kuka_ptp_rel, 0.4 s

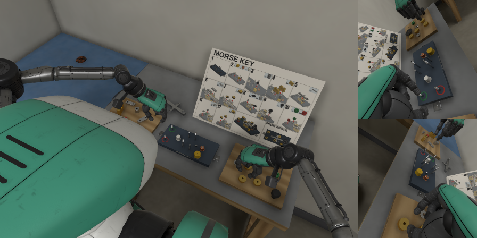R joints 72 75 -77 108 111 -59 -54, 431 -239 77, 0 0 -100, 23 97 0, 10, tips 16 29 124, 15 65 125, 6 43 74, -10 40 66, -21 39 59. L joints 108 56 -112 107 113 -44 -40, 473 126 111, 8 2 -100, -22 98 0, 13, tips 15 -27 124, 15 -67 126, 7 -43 73, -10 -40 65, -22 -39 59. Torso joints 285. Base. Camera -45 -220 849, 58 28 -77, 44 -90 1

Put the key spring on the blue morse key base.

R: PTP_REL {A1 0.11, A2 -0.02, A3 0.04, A4 0.10, A5 -0.08, A6 -0.07, A7 0.19}
R: GRIP(10.6)
L: PTP_REL {A1 3.60, A2 16.12, A3 -3.08, A4 9.82, A5 -14.09, A6 1.50, A7 10.81}
L: GRIP(13.3)
L: SET_middle({middle_x -1.0, middle_y 0.1, middle_z 1.1})
L: SET_ring({ring_x 0.0, ring_y 0.2, ring_z 1.0})
